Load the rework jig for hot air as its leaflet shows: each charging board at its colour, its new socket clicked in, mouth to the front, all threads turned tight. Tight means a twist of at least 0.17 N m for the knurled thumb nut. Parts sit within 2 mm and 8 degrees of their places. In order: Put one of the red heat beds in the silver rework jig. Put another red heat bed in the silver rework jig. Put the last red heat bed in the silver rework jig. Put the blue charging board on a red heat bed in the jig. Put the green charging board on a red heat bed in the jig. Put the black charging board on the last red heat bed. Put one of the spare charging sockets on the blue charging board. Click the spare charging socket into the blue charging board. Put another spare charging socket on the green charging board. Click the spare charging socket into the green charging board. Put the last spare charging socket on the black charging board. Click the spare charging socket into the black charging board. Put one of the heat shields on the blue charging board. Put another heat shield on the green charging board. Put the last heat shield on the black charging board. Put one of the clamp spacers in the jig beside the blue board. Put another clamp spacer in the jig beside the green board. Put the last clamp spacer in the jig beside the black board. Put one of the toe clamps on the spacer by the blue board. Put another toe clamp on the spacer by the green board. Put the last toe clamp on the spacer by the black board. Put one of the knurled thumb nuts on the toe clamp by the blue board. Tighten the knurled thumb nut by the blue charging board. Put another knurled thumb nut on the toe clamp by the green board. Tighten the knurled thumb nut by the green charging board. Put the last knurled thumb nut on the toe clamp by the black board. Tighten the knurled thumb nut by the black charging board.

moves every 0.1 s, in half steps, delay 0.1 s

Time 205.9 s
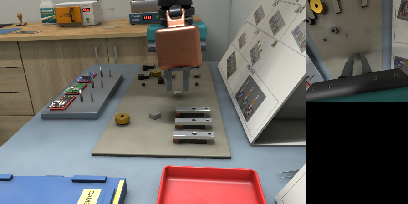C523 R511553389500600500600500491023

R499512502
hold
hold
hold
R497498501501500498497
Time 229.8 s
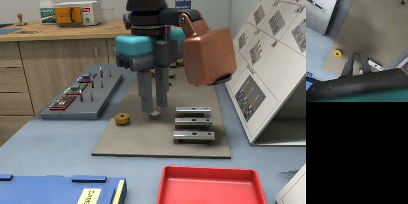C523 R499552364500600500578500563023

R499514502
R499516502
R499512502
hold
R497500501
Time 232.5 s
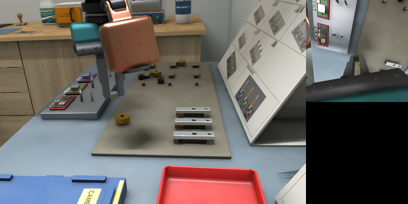C523 R478547371500600500595500531015

R373500539501562503500
R396506532501550503500
R422512525502536501500
R456516515499522502500
R480516506
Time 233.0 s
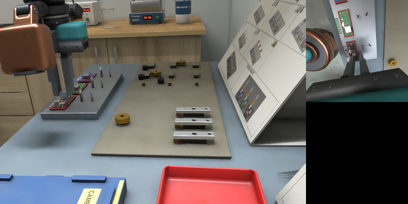C523 R455548378500600500600500493015

R494510501
hold
hold
R497498501
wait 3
R498498499504500498500
R498498499506502499500
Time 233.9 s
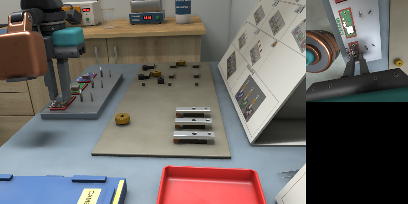C523 R454550378499600500599501490015

R498502499
R498508499
R497512501
R497510501
hold
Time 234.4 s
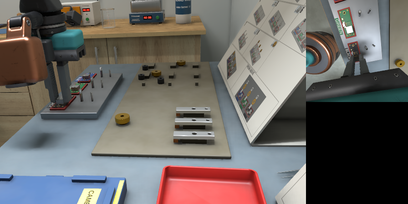C523 R454551378500600502599500489015

hold
R498492499501500498500
R498486499
R497484501506500499500
R499490502507500500500
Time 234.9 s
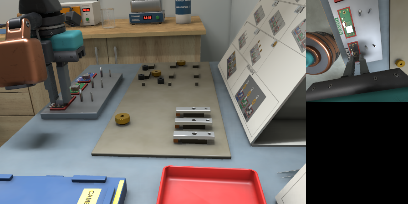C523 R453551378500600503599500489015

R499496502507500500500
R499500502
R497500501
hold
hold
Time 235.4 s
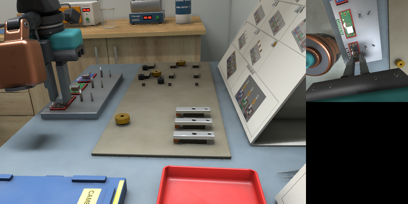C523 R453551378500600506599500489015

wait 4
R499500502
R500504500
R498508499
R498508499
R497506501
hold
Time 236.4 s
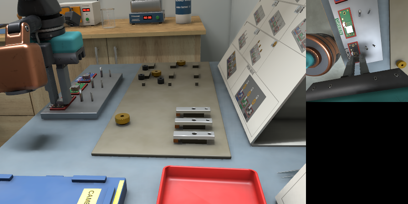C523 R454552378500600506599500489015

hold
R500492500502498501500
R504482498500496500500
R523474493500486500500
R546474486498476499500
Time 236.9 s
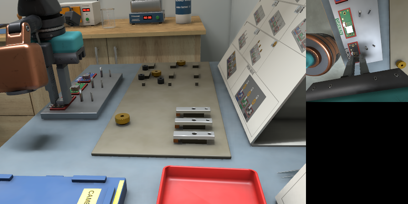C523 R454551378500600506599500490015

R581484475497458498500
R610492467495446497500
R628496459495436497500
R637496457495434497500
R637498457495434497500
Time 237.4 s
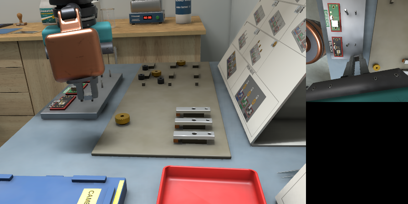C523 R471548373499600504598500520015

R627500461495436497500
R604508468495446497500
R577514477497460498500
R543518487498478499500
R519516495498490499500
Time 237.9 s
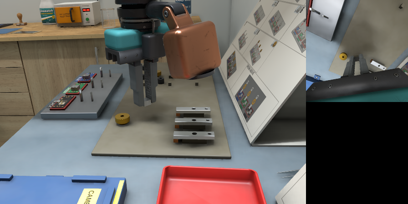C523 R496550365499600501580500560015

R503510499
hold
hold
R499498502
hold
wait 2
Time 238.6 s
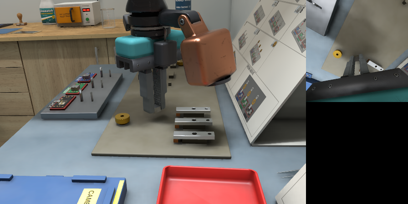C523 R499552364500600500578500563015

R499500502
R500506500
R499510502
R497514501
R497512501501498498500
hold
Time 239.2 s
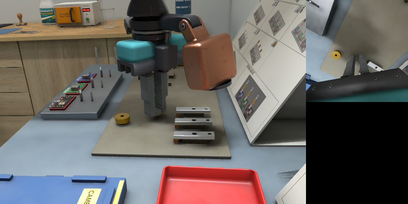C523 R499554364500600500578500563015

R497502501500500500510
R497498501500500500508
hold
hold
hold
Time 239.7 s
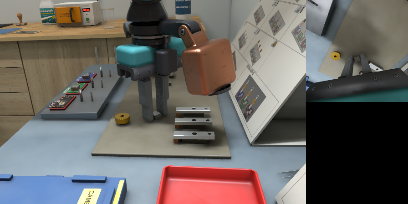C523 R499555364500600500577500563023

R499496502
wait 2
R497490501
R497482501
R497476501
R497476501
hold
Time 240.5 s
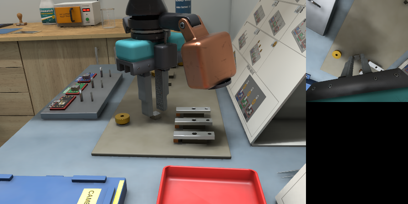C523 R499553364500600500577500564023

hold
R499496502
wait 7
R497500501
R497506501
R497514501
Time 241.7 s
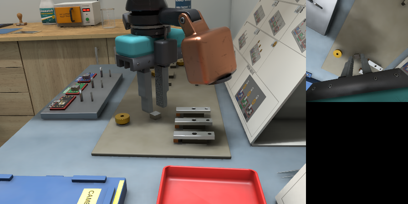C523 R499552364500600500577500564023

R499516502
R499516502
hold
hold
R497498501
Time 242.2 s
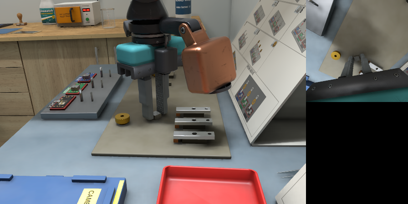C523 R499555364500600500577500564023

R497498501500500500497
hold
R497498501500500500497
R499496502500500500496
hold
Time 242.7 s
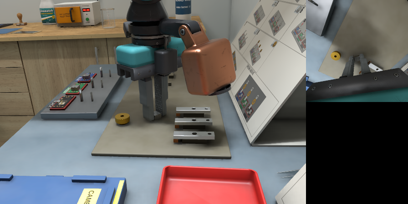C523 R499555364500600500577500564019

R500496500500500500497
hold
R497498501498500499497
hold
hold
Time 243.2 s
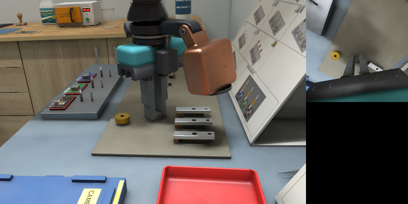C523 R499555364500600500577500564015

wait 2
R496486502500502500506
R489476503500504500500
R469458509500514500500
R443450517500528500500
R411456527500544500500
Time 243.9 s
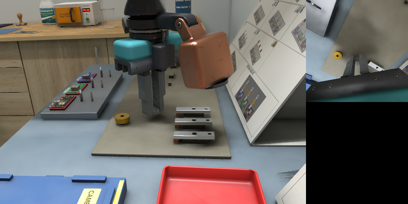C523 R498552364500600500579500562015

R385468538500556500500
R368486543500564500500
R362492544500566500500
R363496543501566503500
R373498539501562503500
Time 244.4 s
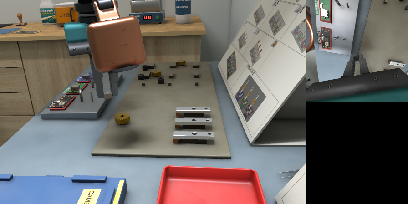C523 R475547372501600500597499526015

R396506532501552503500
R422514525499538502500
R454518514499522502500
R478518505
R493510500500504500500
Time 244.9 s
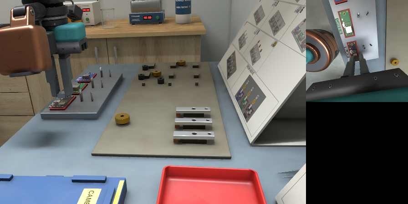C523 R454549378500600500600500491015

hold
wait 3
R499498502
hold
hold
R497502501
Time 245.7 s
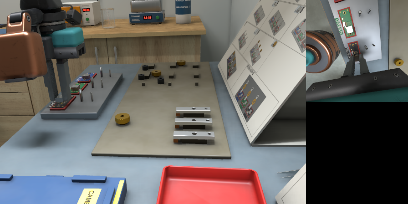C523 R454550378500600500599500489015

R497506501500498500500
R497508501
R500508500
hold
R498502499
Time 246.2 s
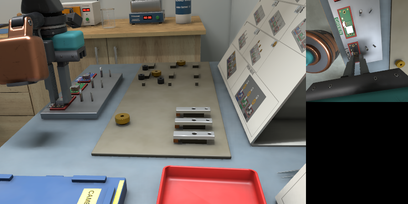C523 R454552378500600500599500490015

hold
hold
R497500501500500500510
R499500502500500500505
hold
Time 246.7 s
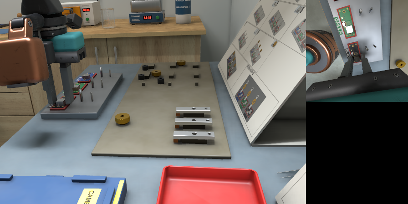C523 R453552378500600500599500490025

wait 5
R498498499
hold
hold
R498488499
R499474502500498500500
